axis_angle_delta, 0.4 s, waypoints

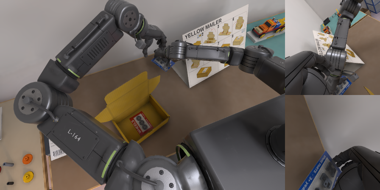R 588 -61 109, 12 -24 -96, 91 41 1, 81, tips 12 -11 103, 18 87 105, 3 85 105, -11 81 102, -24 81 89. L 468 47 349, -1 -1 -100, -20 98 -1, 56, tips 13 -5 104, 18 -73 105, 3 -74 105, -11 -74 102, -23 -76 91. Base. Camera 92 223 793, 44 -14 -89, -36 -93 -3

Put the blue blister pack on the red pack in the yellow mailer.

right position: -12.3 -1.5 10.1; rotation: -0.01 0.03 1.00 24.3; gripper: 6.9; thumb: 0.0 1.3 0.3; index: 0.0 -0.7 0.2; middle: 0.0 -0.4 0.0; ring: 0.0 0.0 0.0; little: 0.0 0.1 0.0
left position: 0.0 0.0 0.0; gripper: 5.5; thumb: 0.1 0.0 0.0; little: 0.0 0.0 0.0
base: 0.0 0.0 0.0
